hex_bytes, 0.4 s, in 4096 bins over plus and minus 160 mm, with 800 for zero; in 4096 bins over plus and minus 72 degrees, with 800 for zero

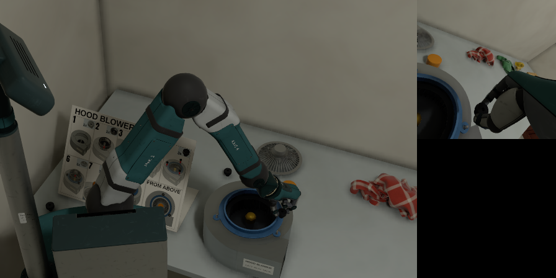R 266 1381 1178, 1 100 0, 95 -1 32, 9, tips 15 29 124, 15 62 125, 7 44 63. Base. Camera 1569, 3 68 73, 100 -4 0

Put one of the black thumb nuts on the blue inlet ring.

7947558C5800800810FFF800800800800800800800800800800800800
